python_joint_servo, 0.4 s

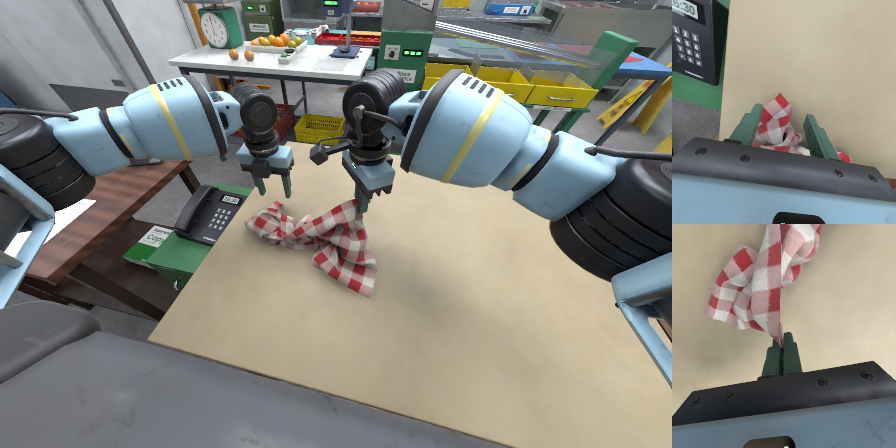R joints 121 2 -84 70 -92 96 -57, 550 39 103, 0 0 -100, 82 58 0, 2. L joints 122 40 -94 80 90 -87 -135, 602 268 53, 0 1 -100, 8 -100 -1, 58. Torso joints 347. Base. Camera 209 17 443, 63 14 -76, 22 -98 0
right.servo_j([2.117, 0.033, -1.462, 1.222, -1.604, 1.672, -1.000])
right.gripper.move(0.002)
left.servo_j([2.127, 0.695, -1.637, 1.404, 1.577, -1.520, -2.349])
left.gripper.move(0.058)
torso.move(0.347)
base.move(0.000, 0.000, 0.000)

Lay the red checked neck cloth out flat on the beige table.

right.servo_j([2.116, 0.034, -1.462, 1.225, -1.603, 1.672, -0.998])
left.servo_j([2.059, 0.685, -1.645, 1.382, 1.542, -1.465, -2.383])
